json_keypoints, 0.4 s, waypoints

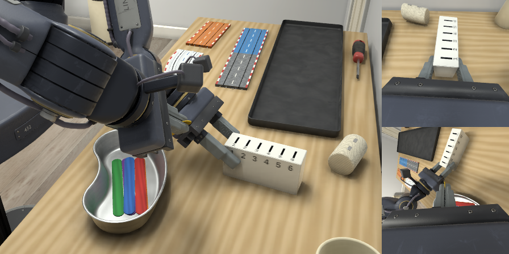R 522 -189 168, 22 72 -66, 37 -69 -63, 0. L 585 -57 41, 82 -12 -56, -14 -99 0, 44. Camera 687 -674 494, -24 80 -54, 96 29 0
{"right": {"points": [495.5, -275.4, 247.3, 518.7, -182.0, 174.9, 526.2, -196.0, 162.1]}, "left": {"points": [486.7, -42.8, 108.2, 580.4, -88.2, 40.7, 589.5, -25.3, 40.9]}}

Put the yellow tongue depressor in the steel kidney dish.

{"right": {"points": [457.7, -282.1, 235.0, 487.3, -197.6, 154.4, 485.3, -212.4, 140.7]}, "left": {"points": [486.6, -42.7, 108.2, 581.1, -83.2, 40.8, 588.8, -30.2, 41.0]}}
